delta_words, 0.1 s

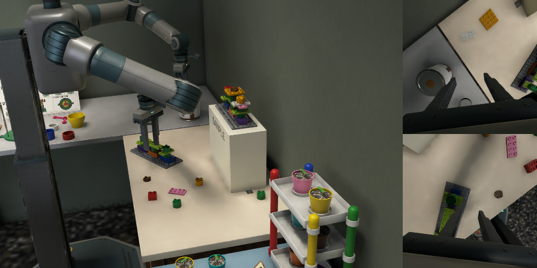R -246 812 1723, 0 100 1, -61 1 -80, 48. L -121 734 2107, 0 100 0, -22 0 -98, 80. Base. Camera 911, -2 41 91, 100 5 0

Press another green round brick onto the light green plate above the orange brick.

R right 25 down 6 near 70 tipnear 1 ccw 6 L right 0 tipaway 0 B500500500
